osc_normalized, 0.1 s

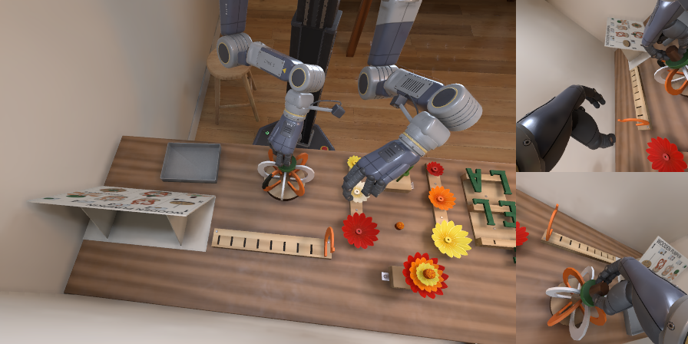R 443 70 184, 0 0 -100, 99 -14 0, 18, tips 16 30 124, 24 62 125, 6 63 125, -10 40 59, -21 39 53. L 534 275 305, 36 5 -93, -58 79 -18, 63, tips 15 -8 124, 24 -85 126, 6 -86 125, -10 -40 66, -21 -39 59. Base. Camera 834 150 908, -39 -18 -90, -35 94 -4

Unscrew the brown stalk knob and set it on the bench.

[0.002, -0.002, 0.000, 0.002, -0.003, 0.317, 0.93, 0.000, 0.000, 0.000, 0.000, 0.000, 0.000, 0.000, 0.000, 0.000, 0.000, 0.000, 0.000, 0.000, 0.000, 0.000, 0.000, 0.000, 0.000, 0.000, 0.000, 0.000, -0.30, 0.000, 0.000, 0.000, 0.000, 0.000, 0.000, 0.000, 0.000, 0.000, 0.000, 0.000, 0.000, 0.000, 0.000, 0.000, 0.000, 0.000, 0.000]
